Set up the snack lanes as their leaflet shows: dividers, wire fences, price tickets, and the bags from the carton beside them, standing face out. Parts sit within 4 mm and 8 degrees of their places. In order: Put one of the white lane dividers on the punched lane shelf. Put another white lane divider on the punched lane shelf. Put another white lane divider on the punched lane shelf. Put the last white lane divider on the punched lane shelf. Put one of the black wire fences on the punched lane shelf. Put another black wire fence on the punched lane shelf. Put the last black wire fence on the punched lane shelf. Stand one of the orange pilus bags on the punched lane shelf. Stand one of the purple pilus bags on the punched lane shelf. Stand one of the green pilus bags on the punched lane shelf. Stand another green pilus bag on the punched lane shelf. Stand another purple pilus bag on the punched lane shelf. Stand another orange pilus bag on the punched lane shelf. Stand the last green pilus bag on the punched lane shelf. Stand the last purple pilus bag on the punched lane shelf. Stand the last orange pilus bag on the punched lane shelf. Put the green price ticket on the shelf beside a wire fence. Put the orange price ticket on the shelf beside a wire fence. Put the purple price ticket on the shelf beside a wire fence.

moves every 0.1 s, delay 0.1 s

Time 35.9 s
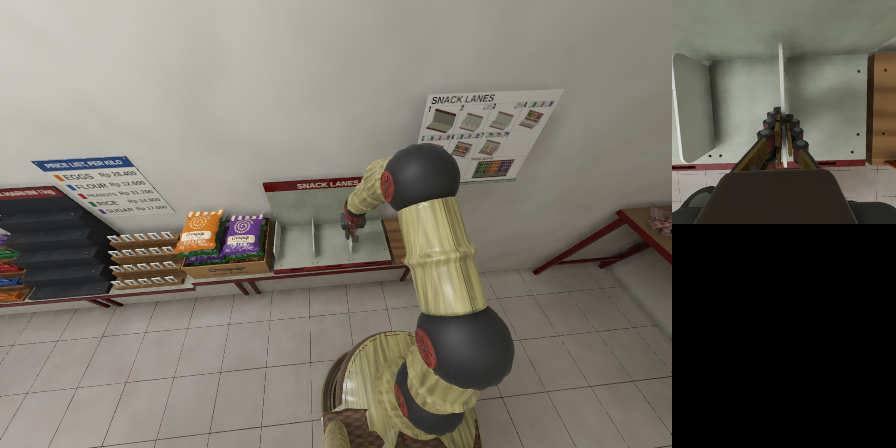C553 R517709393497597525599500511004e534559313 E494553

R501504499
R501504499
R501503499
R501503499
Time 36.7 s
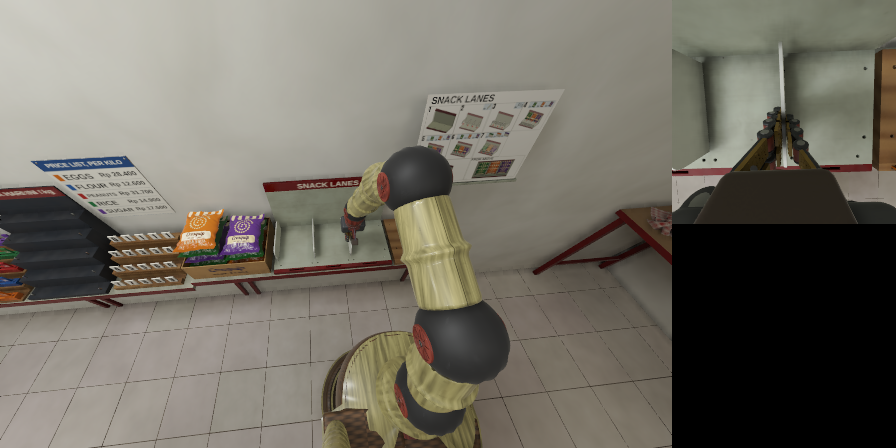C553 R517714393497597525599500511004e533561316 E494553

hold
R501500499499500500523
hold
hold
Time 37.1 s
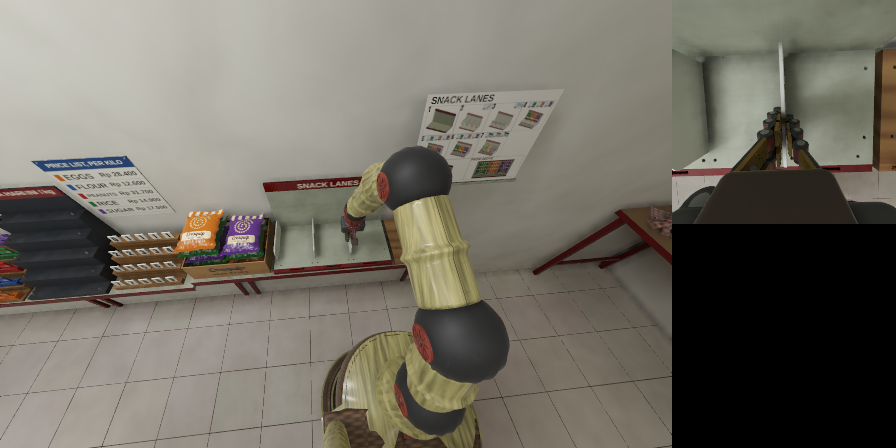C553 R517714393497597525599500511004e533562316 E494553

hold
hold
hold
hold
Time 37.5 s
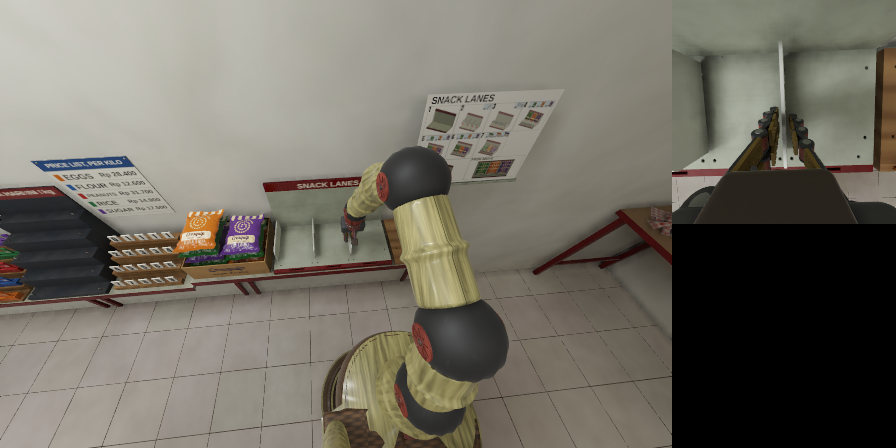C553 R517715393498597525599500511020e533562316 E494553

hold
hold
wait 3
R502498499
R503498499
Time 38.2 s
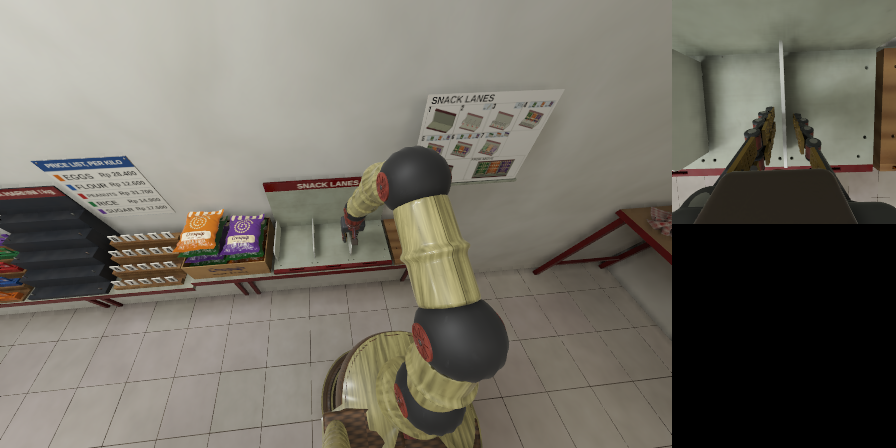C553 R517715393498597524599500511029e533562316 E494553

hold
hold
hold
R501485494
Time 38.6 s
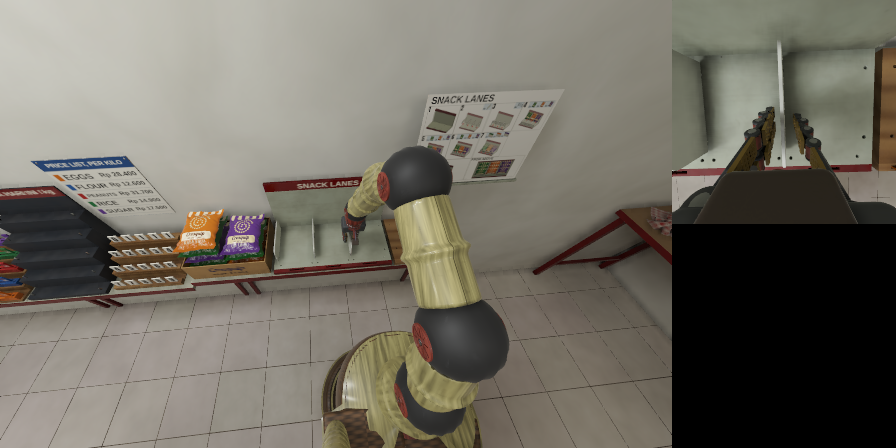C553 R518715393498597524599500511029e533562316 E494553

R502471488
R505461485
R511463485
R528476493
